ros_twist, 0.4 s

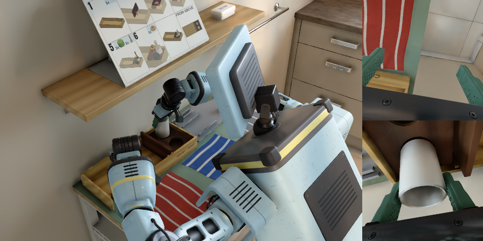R 633 19 116, 43 1 -90, 0 100 1, 60. L 328 407 194, 0 0 -100, 0 100 0, 110. Base. Camera -299 819 1052, 57 -56 -61, -72 -69 -4

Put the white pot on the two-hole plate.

right_twist: {linear: {x: -0.001, y: 0.000, z: -0.015}, angular: {x: 0.00, y: 0.00, z: 0.00}}
right_gripper: {position: 0.050}
left_twist: {linear: {x: 0.000, y: 0.000, z: 0.000}, angular: {x: 0.00, y: 0.00, z: 0.00}}
left_gripper: {position: 0.110}
cmd_vel: {linear: {x: 0.000, y: 0.000}, angular: {z: 0.000}}
